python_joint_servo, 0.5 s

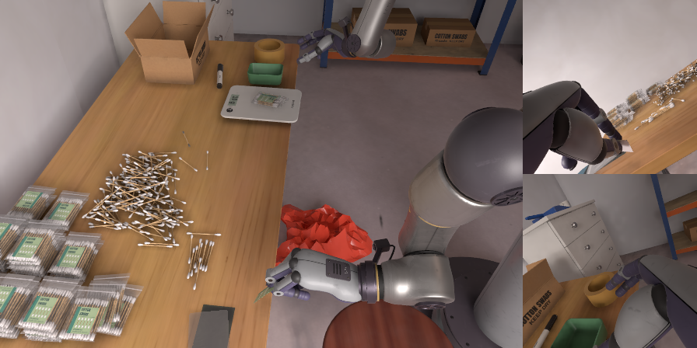R joints 39 77 83 10 -63 53, 552 -610 106, 87 -6 -48, -6 -100 1, 89, tips 16 -1 137, 27 104 138, 5 104 138, -11 30 88. L joints 9 96 94 -9 -90 -22, 604 175 55, 69 -3 -72, -72 4 -69, 0, tips 16 -43 138, 23 -54 138, 5 -37 96, -11 -28 77. Camera 593 578 695, 6 -73 -68, -100 -6 -1
right.servo_j([0.687, 1.337, 1.456, 0.171, -1.092, 0.929])
right.gripper.move(0.089)
right.move_thumb(0.016, -0.001, 0.137)
right.move_index(0.027, 0.104, 0.138)
right.move_middle(0.005, 0.104, 0.138)
right.move_ring(-0.011, 0.030, 0.088)
left.servo_j([0.165, 1.676, 1.636, -0.150, -1.569, -0.382])
left.gripper.move(0.000)
left.move_thumb(0.016, -0.043, 0.138)
left.move_index(0.023, -0.054, 0.138)
left.move_middle(0.005, -0.037, 0.096)
left.move_ring(-0.011, -0.028, 0.077)

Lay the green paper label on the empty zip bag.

left.servo_j([0.153, 1.647, 1.651, -0.128, -1.535, -0.385])
left.move_thumb(0.018, -0.061, 0.132)
left.move_index(0.022, -0.041, 0.132)
left.move_middle(0.005, -0.035, 0.092)
left.move_ring(-0.011, -0.028, 0.070)
